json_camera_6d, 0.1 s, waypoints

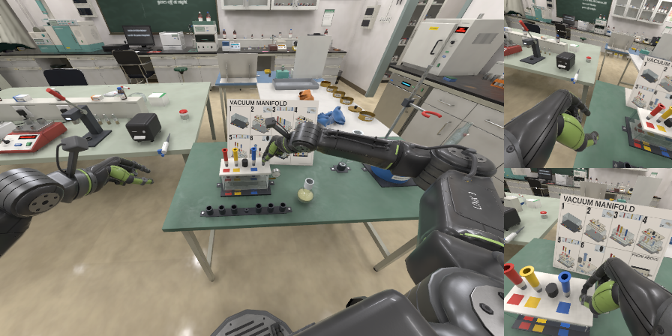R 49 -41 647, -50 60 62, 12 -66 74, 2, tips 15 33 124, 16 56 126, 6 45 65, -10 42 58, -22 41 52. L -309 22 493, 59 26 76, 55 56 -62, 20, tips 15 -22 125, 15 -72 126, 6 -44 74, -10 -40 66, -21 -39 60. Base. Head -19 42. Camera 549, 0 -74 -67
{"right": {"position": [0.049, -0.041, 0.647], "rotation": [-0.858, -0.446, -0.255, 0.125, -0.663, 0.738], "gripper": 0.002, "thumb": [0.015, 0.033, 0.124], "index": [0.016, 0.056, 0.126], "middle": [0.006, 0.045, 0.065], "ring": [-0.010, 0.042, 0.058], "little": [-0.022, 0.041, 0.052]}, "left": {"position": [-0.309, 0.022, 0.493], "rotation": [0.591, -0.785, -0.186, 0.549, 0.560, -0.620], "gripper": 0.020, "thumb": [0.015, -0.022, 0.125], "index": [0.015, -0.072, 0.126], "middle": [0.006, -0.044, 0.074], "ring": [-0.010, -0.040, 0.066], "little": [-0.021, -0.039, 0.060]}, "base": [0.000, 0.000, 0.000], "head": [-0.329, 0.733]}

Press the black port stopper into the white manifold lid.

{"right": {"position": [0.049, -0.035, 0.652], "rotation": [-0.858, -0.445, -0.255, 0.125, -0.663, 0.738], "gripper": 0.001, "thumb": [0.016, 0.041, 0.122], "index": [0.017, 0.048, 0.123], "middle": [0.006, 0.044, 0.065], "ring": [-0.010, 0.042, 0.058], "little": [-0.021, 0.040, 0.053]}, "left": {"position": [-0.309, 0.022, 0.493], "rotation": [0.586, -0.788, -0.190, 0.547, 0.557, -0.625], "gripper": 0.021, "thumb": [0.015, -0.022, 0.124], "index": [0.014, -0.072, 0.125], "middle": [0.006, -0.043, 0.073], "ring": [-0.010, -0.040, 0.065], "little": [-0.021, -0.039, 0.060]}, "base": [0.000, 0.000, 0.000], "head": [-0.319, 0.733]}
